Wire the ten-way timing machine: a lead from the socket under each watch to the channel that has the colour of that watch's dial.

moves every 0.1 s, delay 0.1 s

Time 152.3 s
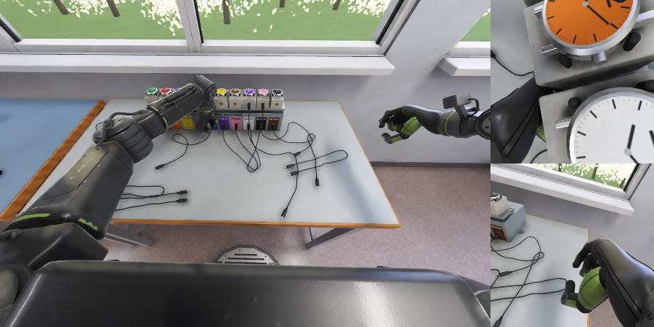C555 R607592343460590516519491598013t517527606i517567608m506543574r490540566l479539560e635551237 L465631392542586529585452520000t512463605i518442609m506455563r490457556l478459551e432570315 E501556

L500499508499497500500
L501499507498496500500
L501499508498496500500
L501499508498496500500
L501499507499497499500
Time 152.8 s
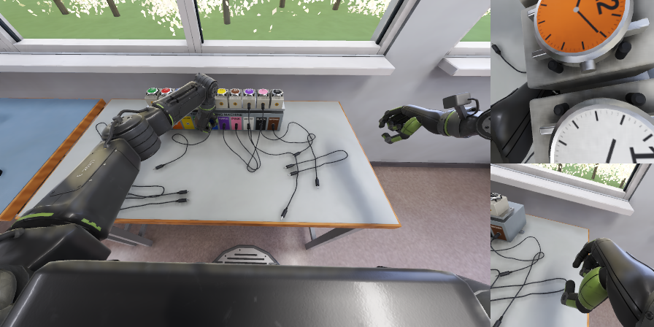C555 R607591343460590516519491598013t517527606i517567608m506543574r490540566l479539560e635551237 L465631392540587528584453527000t510462605i519442609m506455563r490457556l478459551e437570316 E501556

L501499507
L501499508
hold
hold
L500498507
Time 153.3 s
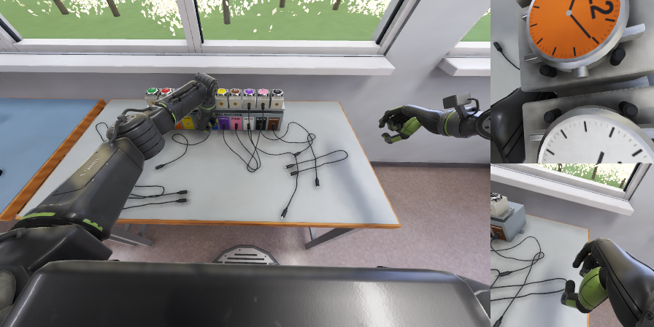C555 R607591343460590516519491598013t517527606i517567608m506543574r490540566l479539560e635551237 L465631393540587528583453530000t509461604i519442608m506455563r490457556l478459551e439569317 E501556

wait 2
L500499499500500500500t507488493i503516491
L500498496501500500500t501500500i500501500
Lt499502499i500498500
L501498498500501500500t499503500i500496500
L501498497502503501500t502508501i499493499m500501503r500501502l500501502
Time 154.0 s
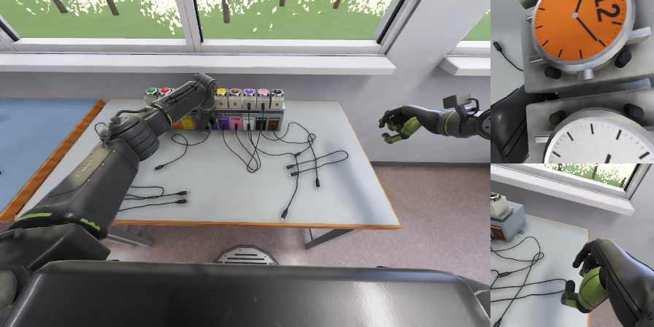C555 R607592343460590516519491598013t517527606i517567608m506543574r490540566l479539560e635551236 L465631391540587529583452530000t509463604i518441609m506455563r490457556l478459551e436570314 E501556

L501498496504505501500t506508502i499493499m500500506r500503503l500501504
L499499495507508501500t507505502m500500506r500501505l500501503
L497499495509510500500i500499499m500500506r500501503l501501505
L497500495510511500500t503500500i500501500m500501505r500499505l501501504
L498499496510511500500t502500500i500502500m500501504r500501505l501501504
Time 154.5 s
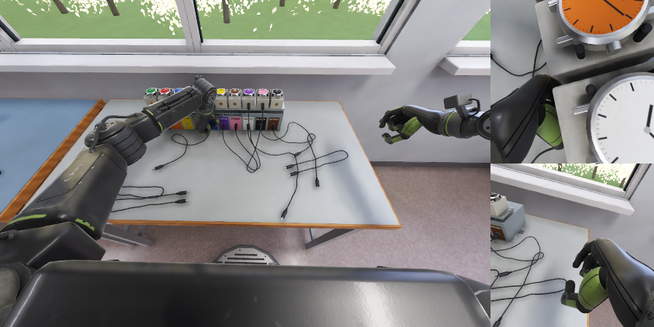C555 R607592343460590516519491598013t517527606i517567608m506543574r490540566l479539560e635551236 L465630390543584533586451513011t516471607i518434607m506456571r490459561l478460556e427572313 E501556

L499500496508509500500r500501505l500500502
L500499497505507499500l500500501
L500499498503504499500m500500501
hold
hold
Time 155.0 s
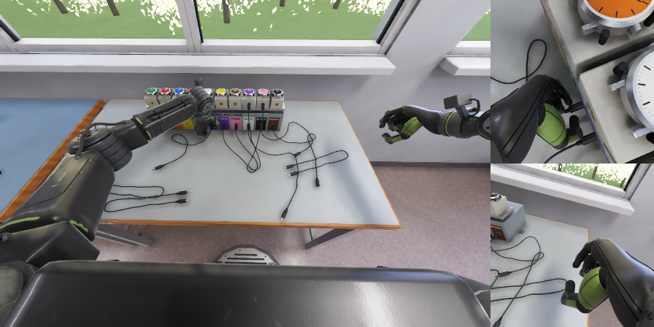C555 R607592343460590516519491598013t517527606i517567608m506543574r490540566l479539560e635551236 L466630389547580537587450497010t517471606i518435608m506457574r490460566l478461559e419574309 E501556

L498500500
L497500500499499500500t500495500i500505500
hold
Li500505500
Li500503500
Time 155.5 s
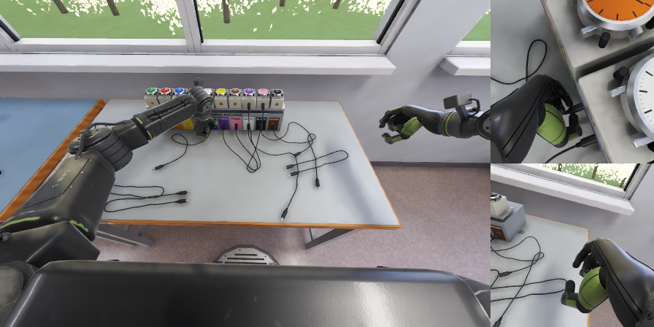C555 R607592343460590516519491598013t517527606i517567608m506543574r490540566l479539560e635551236 L465631389547580536587450498004t517467607i518439608m506457574r490460566l478461559e419574309 E501556

hold
Li500501500
Lt501497497i501506496m500499499r500500499
Lt502491494i503512493m500500497r500500497l501500497
Lt502486491i503516490
Lt502487493i503514492m500500497r500500497
Lt501486492i502516491m500500497r500500497l501500498
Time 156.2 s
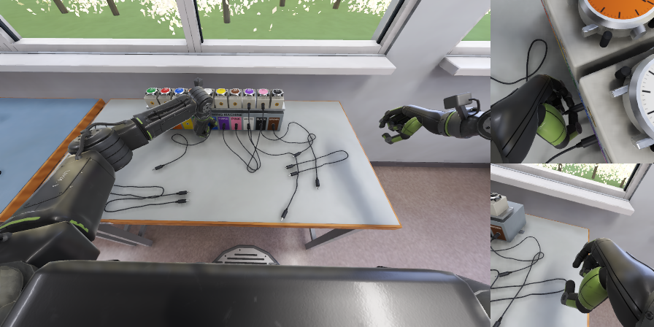C555 R607592343460590516519491598013t517527606i517567608m506543574r490540566l479539560e635551236 L465631389547581536587450498000t519465605i520442607m506457571r490460563l479461557e419574309 E501556

Lt501485492m500500497l501500498
Lt501489495i502512494m500500497r500500497l500500498
Lt501494497i502508496m500500497r500500497l500500498
Lm500500497l500500498
L500499500t501493496i502509495m500500497r500499497l500499498
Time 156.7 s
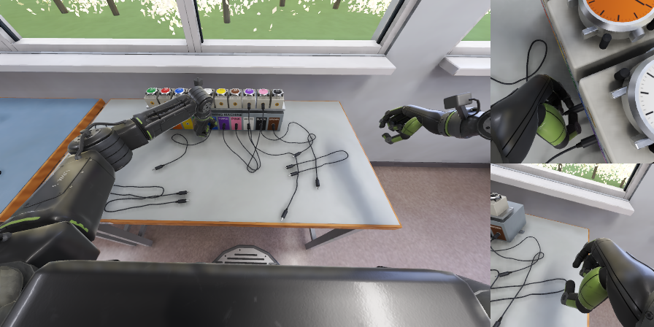C555 R607592343460590516519491598013t517527606i517567608m506543574r490540566l479539560e635551236 L465631389547580536587450498000t518464606i518442608m506457567r490460559l479461554e419574309 E501556

L500499502499498500500t501489494i502513493
L501499505498497500500t502486491i503515490m500499498l500499499
L501499506498496500500t502483490i503518488r499499499l500499499
L501499506498496500500t504481488i503520485m500499499
L502500505498496500500t505479487i505522484m500499499r500499499l500499499
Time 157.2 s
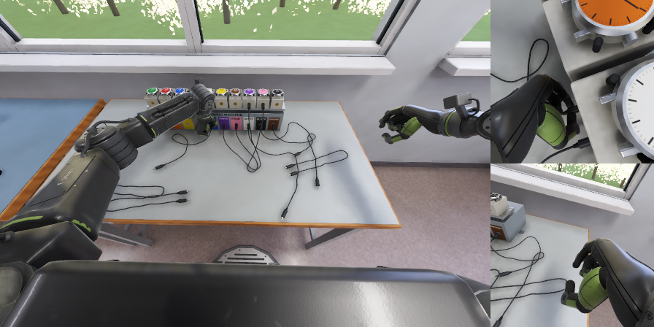C555 R607592343460590516519491598013t517527606i517567608m506543574r490540566l479539560e635551237 L465631390545582536587451504000t515464605i518442608m506456563r490459557l478459552e422573311 E501556

L502500506499496500500t506477485i506524481r500498499
hold
L501500507
L501500507500500499500
hold
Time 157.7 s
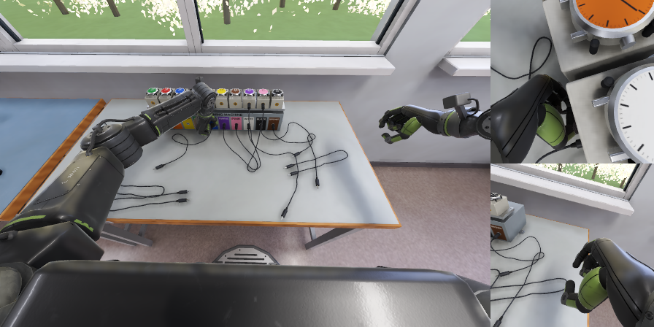C555 R607592343460590516519491598013t517527606i517567608m506543574r490540566l479539560e635551237 L466631391543582536587451508000t515463604i518442608m506455563r490457556l478458551e425573313 E501556

hold
L501500507500500500500
hold
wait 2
L501500507500500500500
L501500507499498500500
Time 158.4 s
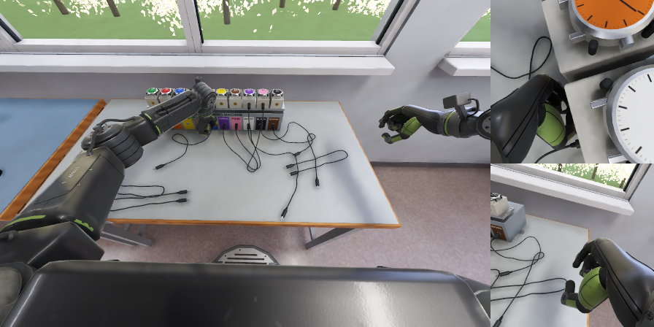C555 R607591343460590516519491598013t517527606i517567608m506543574r490540566l479539560e635551237 L466631391543583536586451509000t514463604i518441608m506455563r490457556l478458551e425573313 E501556

L501499507498496500500
L501499508498496500500
L501499508498496500500
L501499507498496499500
L501499507498497499500
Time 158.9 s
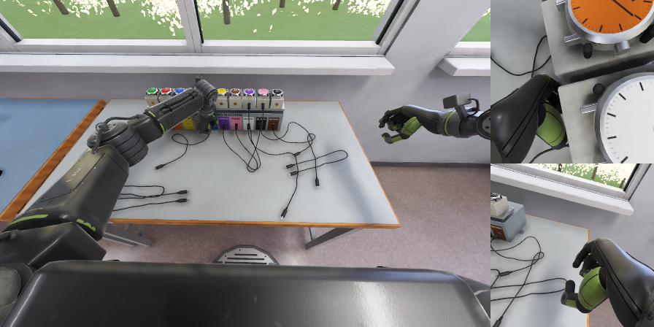C555 R607591343460590516519491598013t517527606i517567608m506543574r490540566l479539560e635551237 L466631391541584536586451517000t514463604i518441608m506455563r490457556l478458551e428573314 E501556

L501499508
hold
L501499507
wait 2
L501499508
hold
